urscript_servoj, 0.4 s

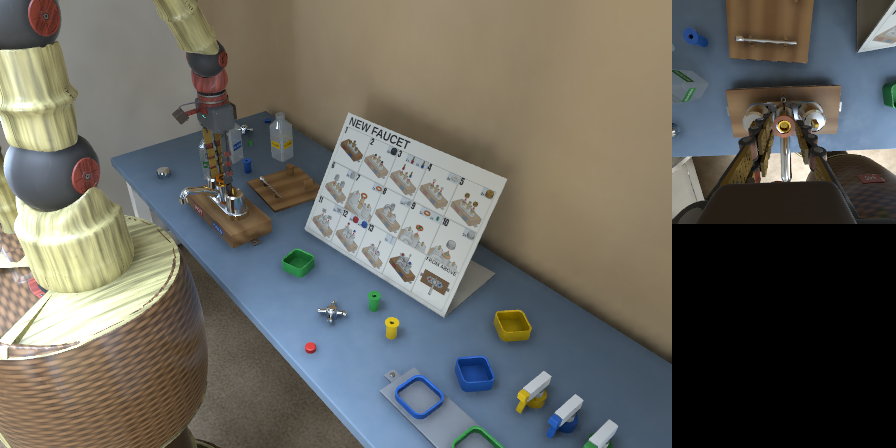R joints -31 4 40 104 0 32 33, 425 234 135, 0 0 -100, -3 -100 0, 33. Torso joints 280. Base. Camera -101 -818 809, 52 62 -59, 77 -64 0
servoj([-0.5346, 0.0745, 0.7024, 1.8136, -0.0022, 0.5514, 0.5701])
rq_move(190)
set_torso([0.280])
set_base([0.000, 0.000, 0.0000])

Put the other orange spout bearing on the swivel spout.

servoj([-0.5363, 0.0855, 0.7112, 1.8102, -0.0030, 0.5345, 0.5723])
rq_move(209)
set_base([0.000, 0.000, -0.0001])
